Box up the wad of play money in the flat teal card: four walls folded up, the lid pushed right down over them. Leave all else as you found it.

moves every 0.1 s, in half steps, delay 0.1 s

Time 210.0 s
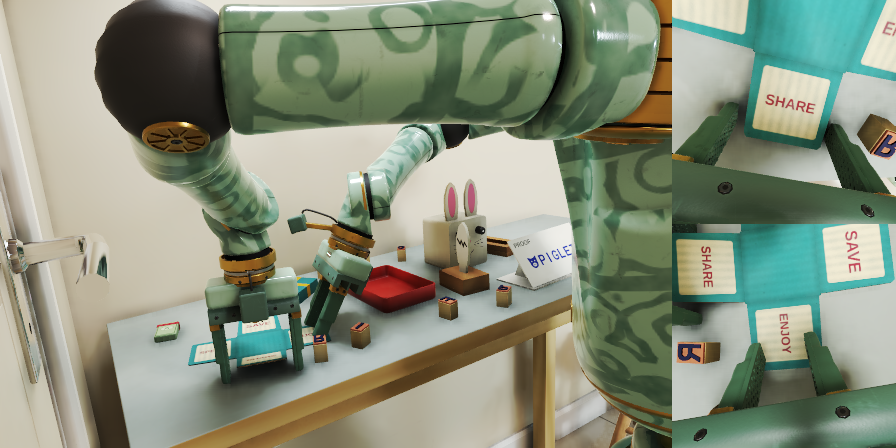C512 R485575418454588486469500595038e552504480 L468575392499600498598501520082e476489329

hold
hold
L498508500500500500500
L498506500
L498502500500500500496
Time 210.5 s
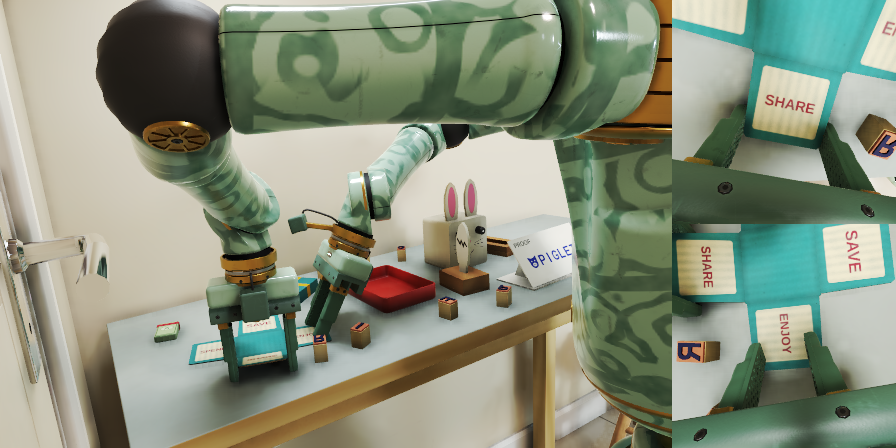C512 R485575418454588486469500595038e552504480 L469575393499600498598501520065e476489329

L498496500
L498492500
L498484502
L498478504
L497474506
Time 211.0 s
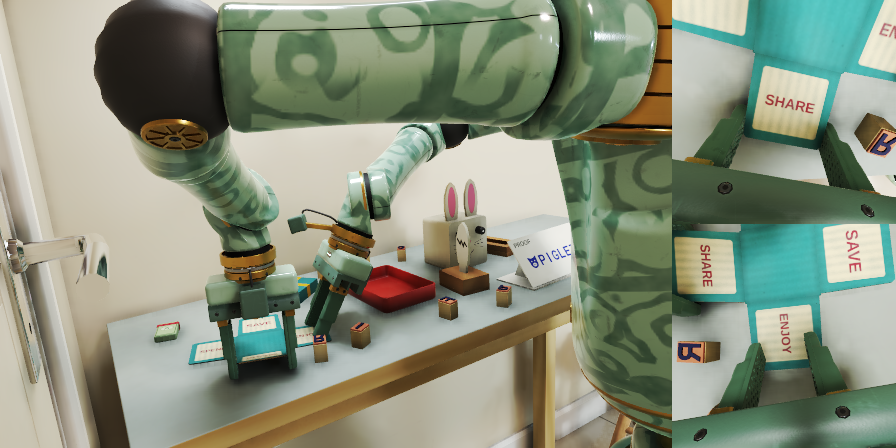C512 R485575418455588486469500595038e552504480 L468574393499600498598501520065e476488329

L497472510
L495474513
L494476517
L492478521
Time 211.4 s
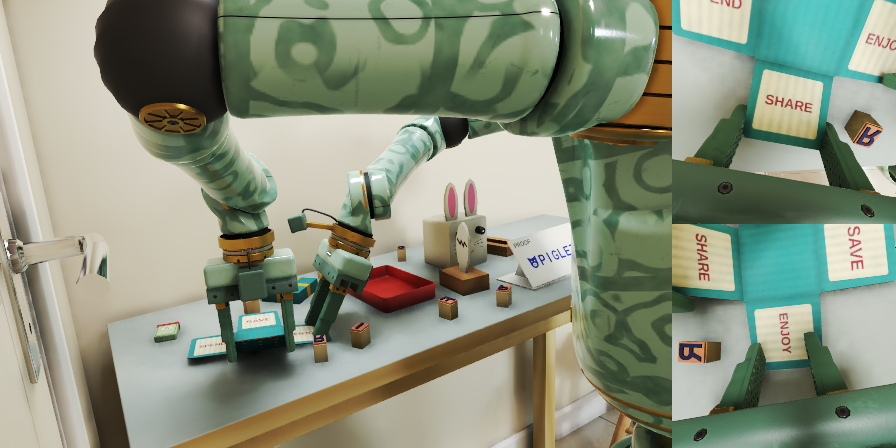C512 R485575418454588486469499595038e552504480 L468569395499600498598501520065e476486330

L492482525
L494486521
hold
hold
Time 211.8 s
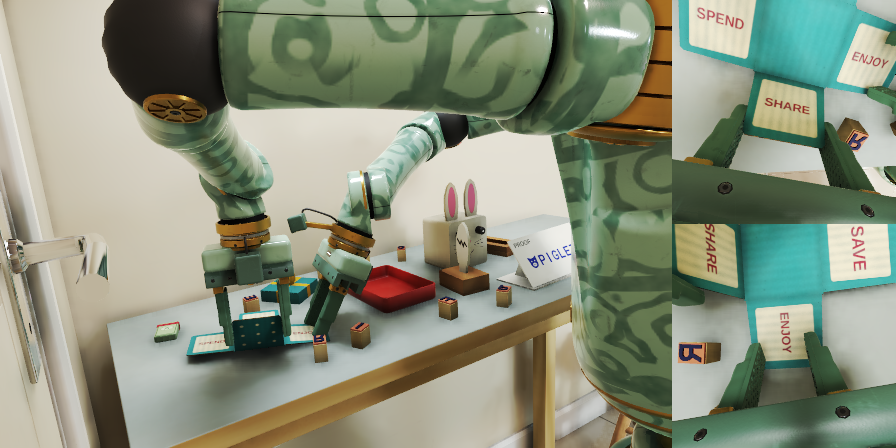C512 R485575418454588486469499595038e552504480 L467566399500600497598501520065e476484334

hold
L504508482504498500510
L508516461
L510522441504500498500
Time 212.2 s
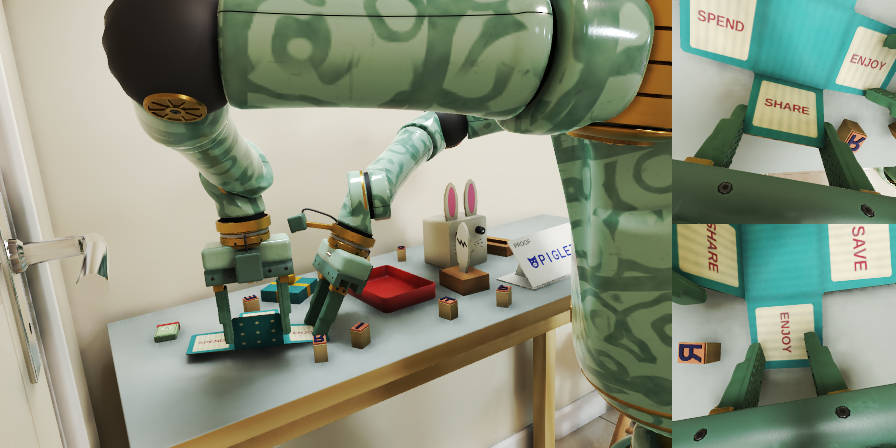C512 R485575418454588486469499595038e552504480 L467566399499600498598501520070e476484333

L506522439
L490516457
L474510480
L476502502
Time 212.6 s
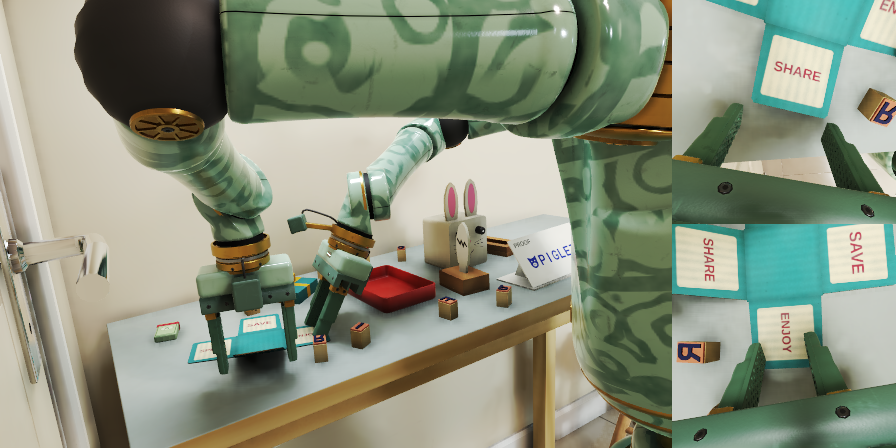C512 R485575418454588486469500595038e552504480 L468570387500600500598500520075e477487322

R500508500502500500500 L487498515
L494490521
L494482525
L493474535
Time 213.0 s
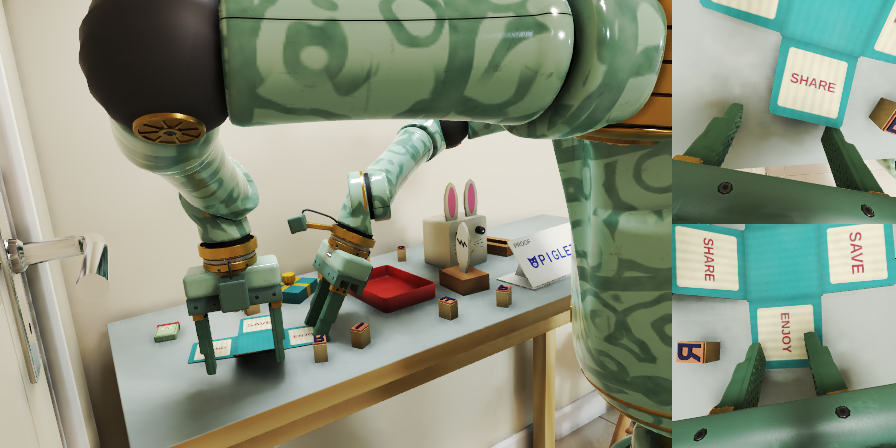C512 R485575418454588486469499595038e552504480 L464569389501600500598500520075e477487324

L492474545e496478541
L487486557e495486555
L486502564
L488512559
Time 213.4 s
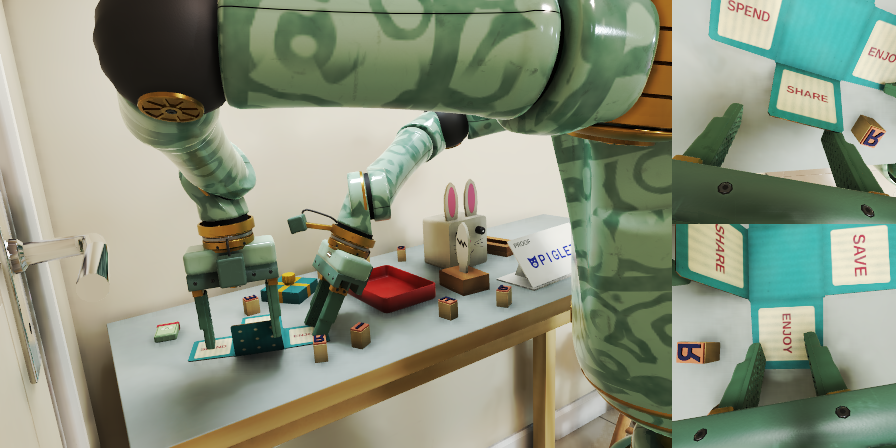C512 R485575418454588486469499595038e552504480 L462565398501600500598499520075e476484332

L491518549
L492522539
L495526531
L496524518
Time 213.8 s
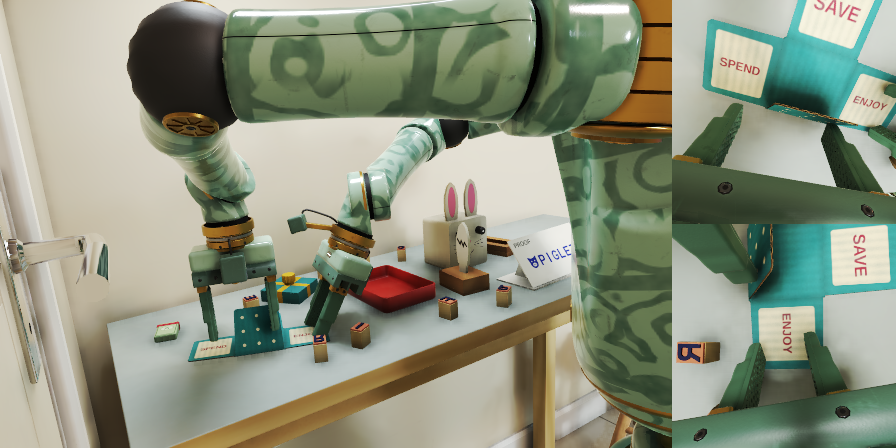C512 R485575418454588486469499595038e552504480 L460568409501600500598499520075e475487343

L497520510
hold
hold
hold
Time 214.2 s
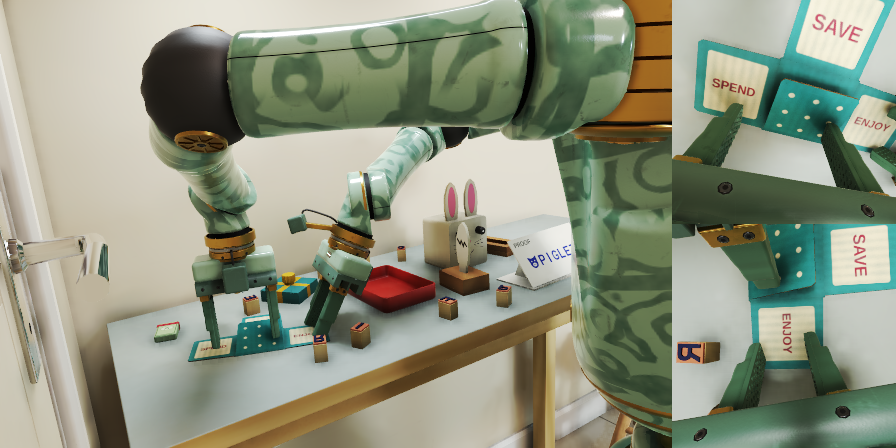C512 R485575418454588486469499595038e552504480 L460572412501600500598499520074e476490347

L500500500500500500507
hold
hold
hold
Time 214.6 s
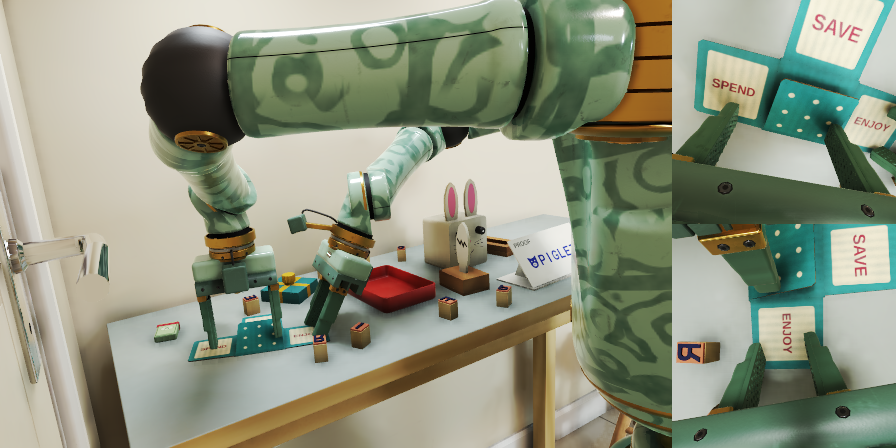C512 R485575418454588486469499595038e552504480 L460572412501600500598499520081e476490347

hold
R500508500500500498500
hold
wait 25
L498492500500504502500
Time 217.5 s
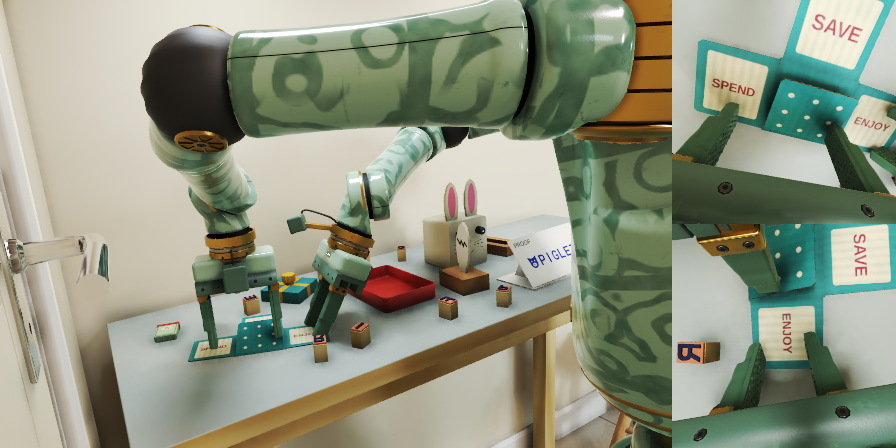C512 R485575418455588486469500595038e552504480 L460572412501600500598499520081e476490347

L498478500500510500500
L498464496500512500500
L500454484
L502448476
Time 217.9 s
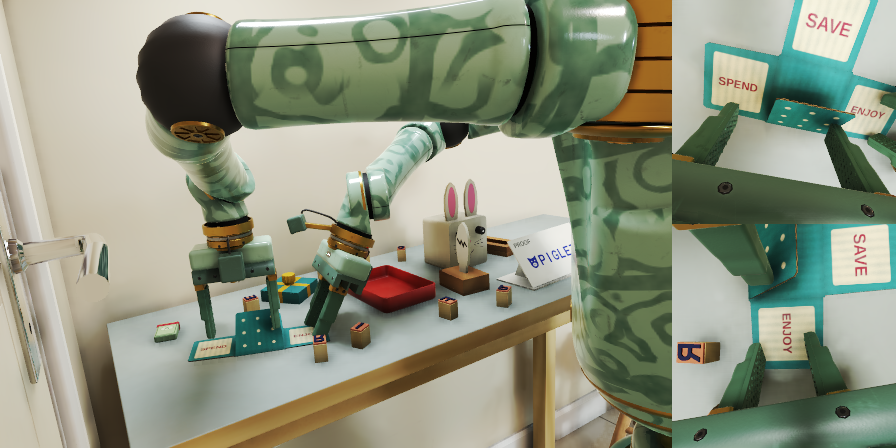C512 R485575418455588486469500595038e552504480 L460567411500600500599500514081e476488346

L504450474
L504458500
L504464538
L503480576
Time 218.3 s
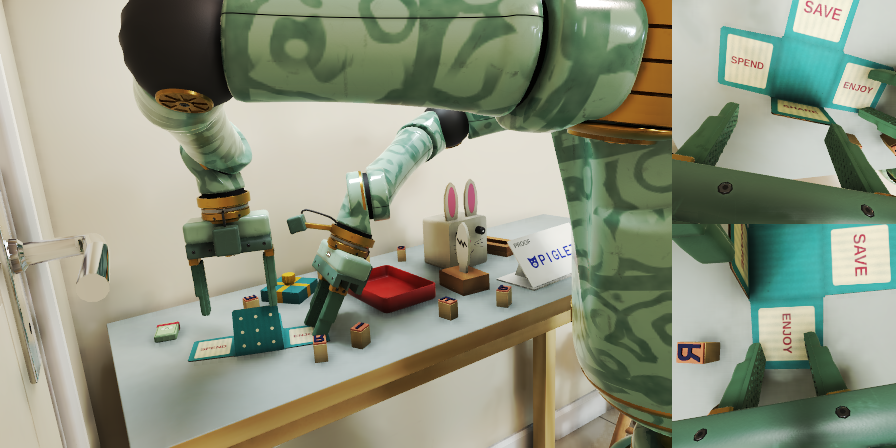C512 R485575418455588486469499595038e552504480 L460557409500600500599500514081e476483340

L503500598
L502520604
L500536600e524532606
L500556580502500502500
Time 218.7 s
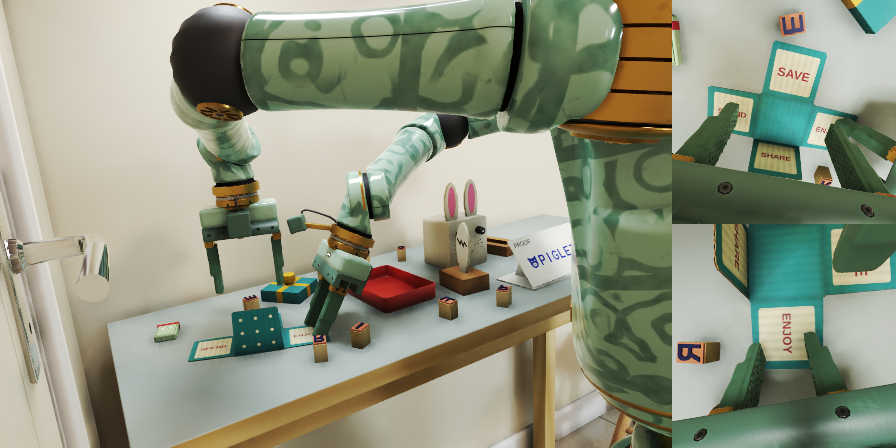C512 R485575418455588486469500595038e552504480 L461558428501600500599499514081e478484358

L499572548
L498570522504500504500
L499554508
L498536502
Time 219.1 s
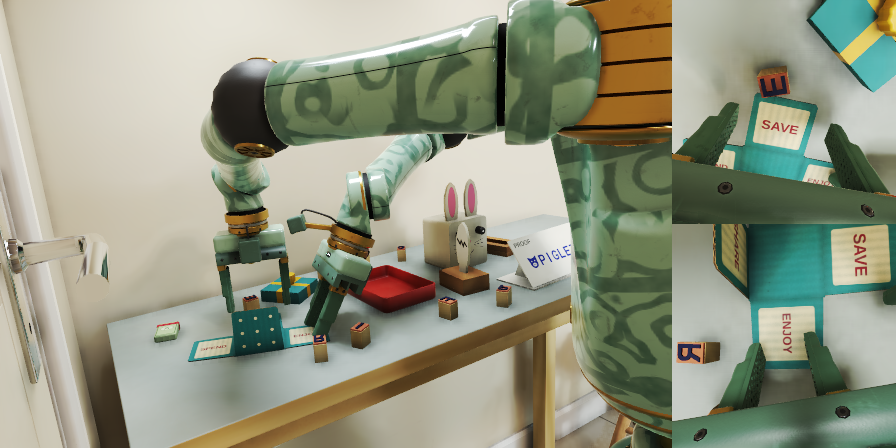C512 R485575418455588486469500595038e552504480 L461571438500600501599500514081e482494372

L500528502
L500522500
L500512500
hold
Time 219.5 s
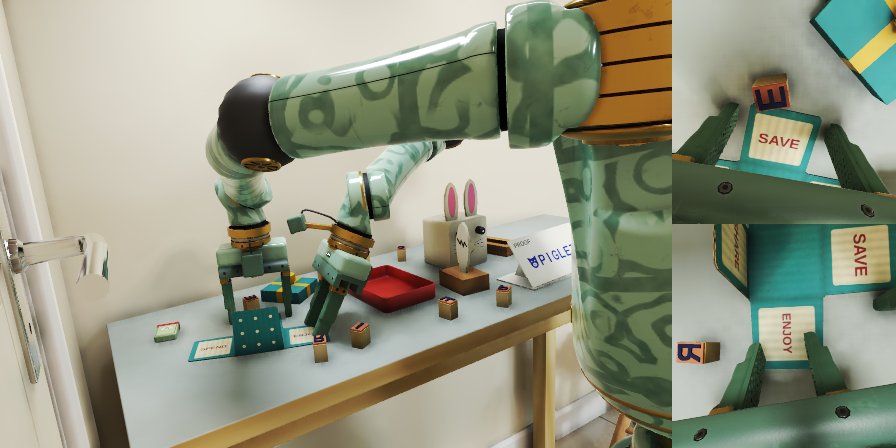C512 R485575418455588486469499595038e552504480 L461575438499600501599501514081e482497373

hold
L500510500500500500481
hold
hold
R500510500 L498510498500500500496
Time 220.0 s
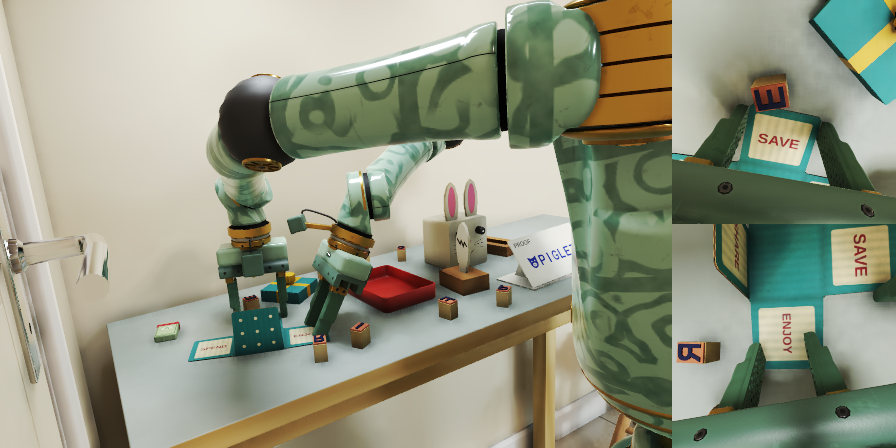C512 R485575418455588486469499595038e552504480 L461575438499600501599501514065e483497373

L498508498
L500502500
L500496500
L500492500
L500484498
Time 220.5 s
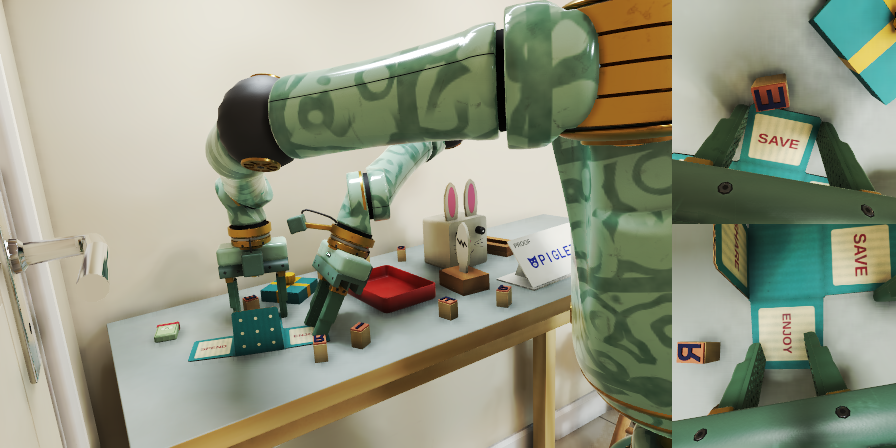C512 R485575418455588486469500595038e552504480 L461575438499600501599501514065e482497373

L500478496
L501476492
L501476488
L500478484
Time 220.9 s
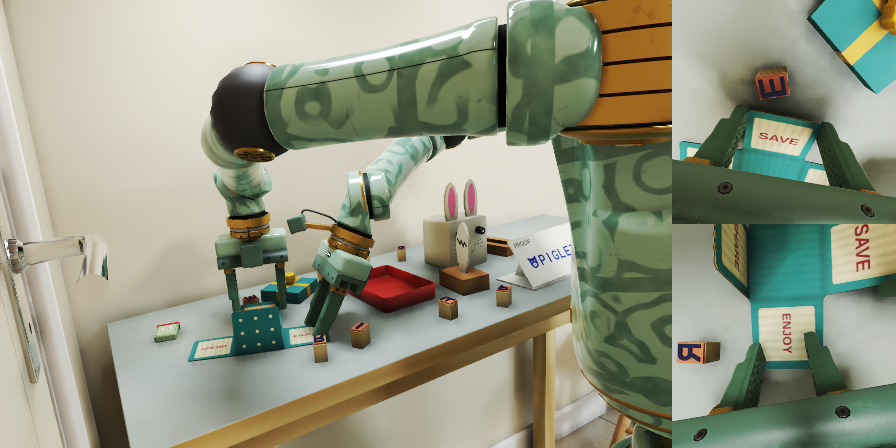C512 R485575418455588486469500595038e552504480 L461570437499600501599501514065e482495371

L502480482
L502482478e494474478
L504484476e494478476
L502490480e494488480
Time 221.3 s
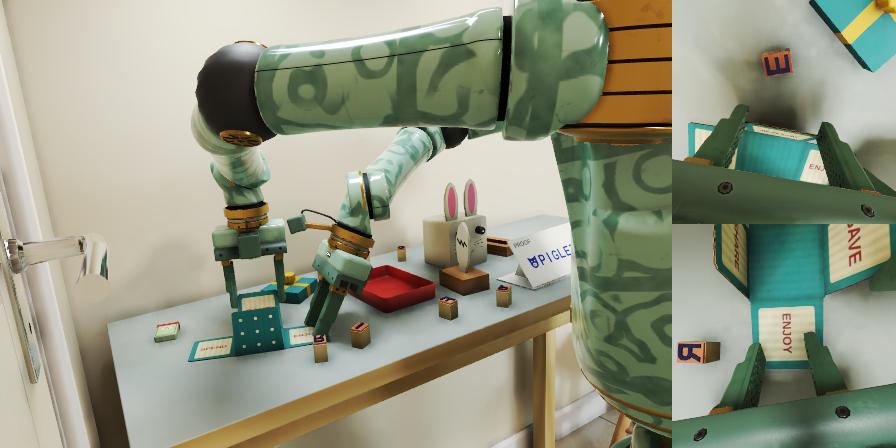C512 R485575418455588486469500595038e552504480 L461566433499600501599501514065e480490367

hold
hold
L500502498
hold
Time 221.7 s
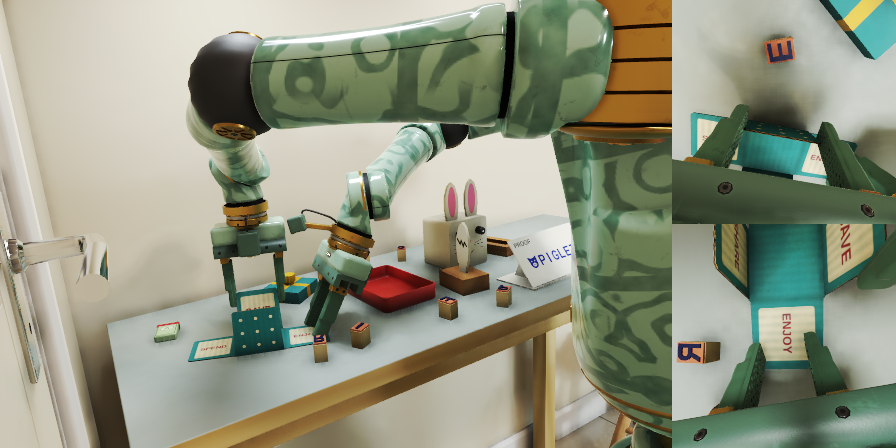C512 R485575418455588486469500595038e552504480 L462565432499600501599501513065e479489364

hold
hold
L496508520498498498510
L492514543498498498509
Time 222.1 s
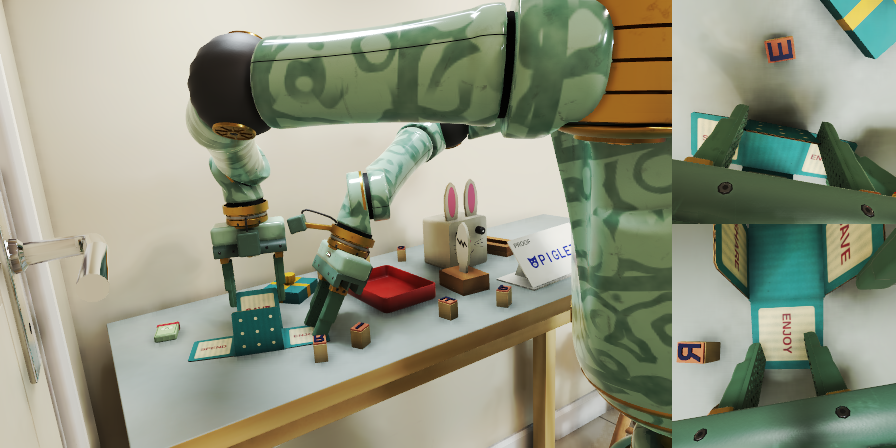C512 R485575418455588486469500595038e552504480 L462565432499600501599501514067e479489364

L490508559498498498500
L485500558
L475498537
L469504511
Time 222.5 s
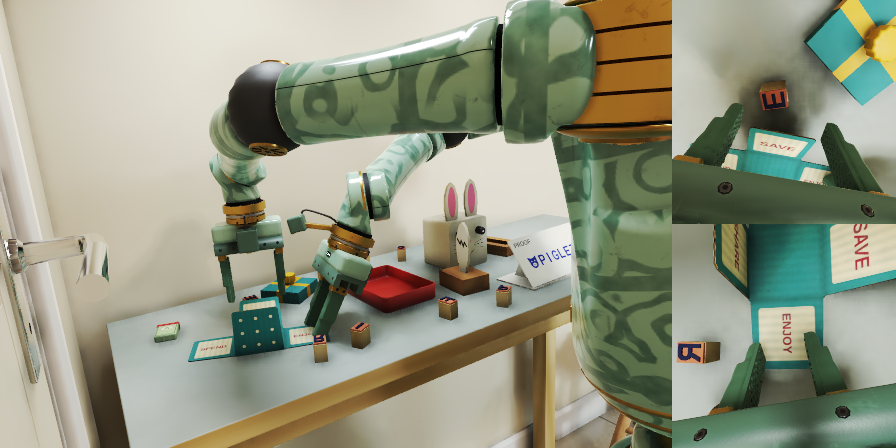C512 R485575418455588486469500595038e552504480 L459567443501600499599499515074e485494377

L476516496
L491524493
L499518494
L501504490
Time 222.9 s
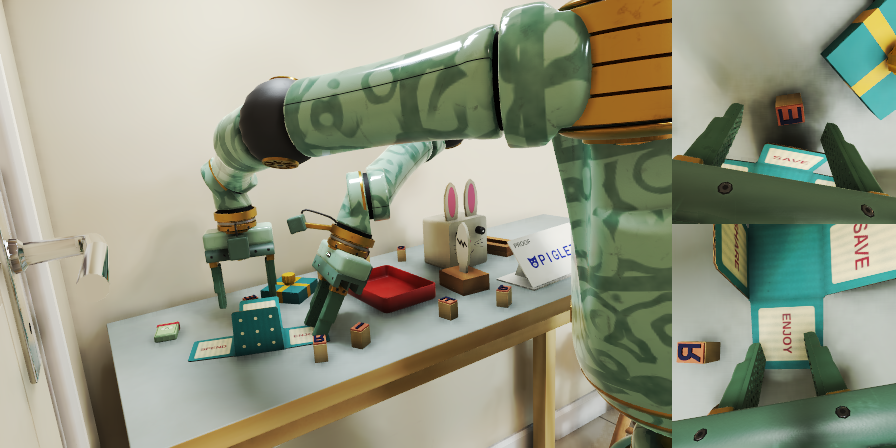C512 R485575418455588486469500595038e552504480 L455570442500600500599500515074e486498380

L502490482
L504478474
L503472464
L506474453e477462446
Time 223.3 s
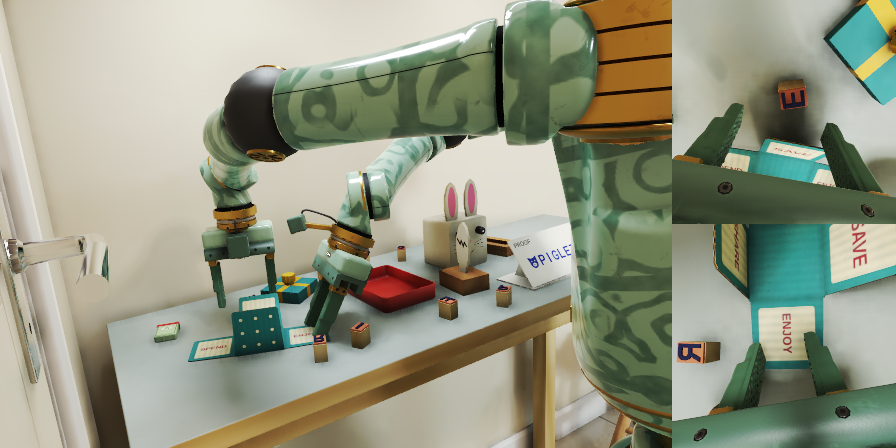C512 R485575418455588485469500595038e552504480 L456567438500600500599500515074e484495375

L506488441
L510502435
L508512441
L507514451
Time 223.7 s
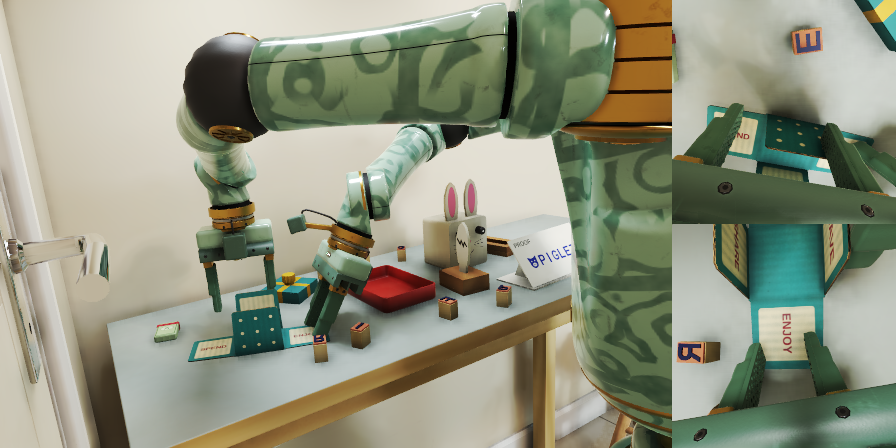C512 R485575418455588486469500595038e552504480 L458565426500600500599500515074e479489362

L506522459
L505526467
L504526480
L501520490
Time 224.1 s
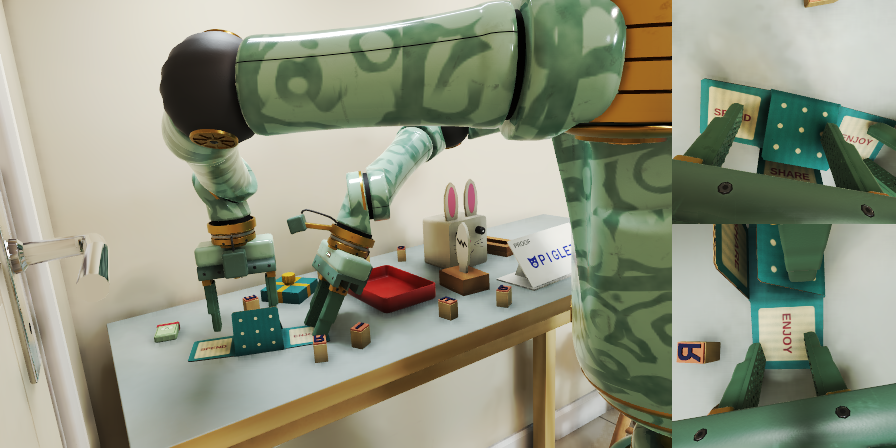C512 R485575418455588486469500595038e552504480 L459570419500600500599500515074e477490354

hold
L500504498
hold
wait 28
L496486504500502500508
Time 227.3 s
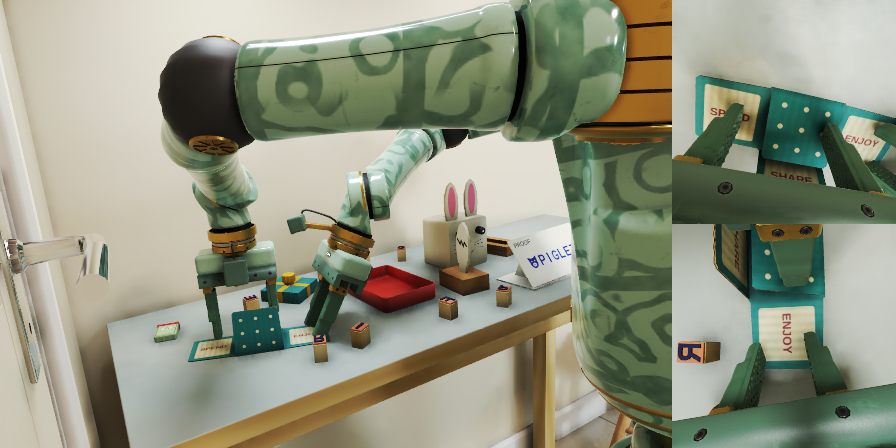C512 R485575418455588486469500595038e552504480 L459572418500600500599500515074e476491353

L495470511
L494454521
L494450525
L496450526
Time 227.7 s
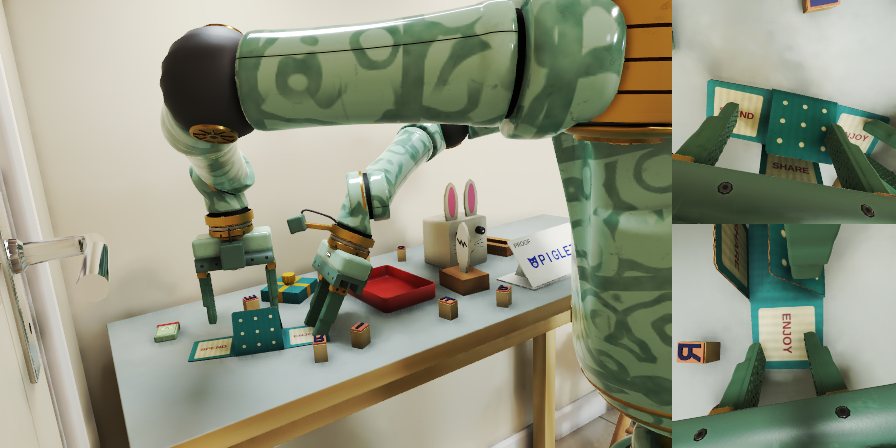C512 R485575418455588486469500595038e552504480 L458565421500600500599500514082e477489354

L494454523500502500500
L489460509500514500500
R500504500 L481470494500528500500e500488496
R498482500500502500500 L476482484500536500500e499494486
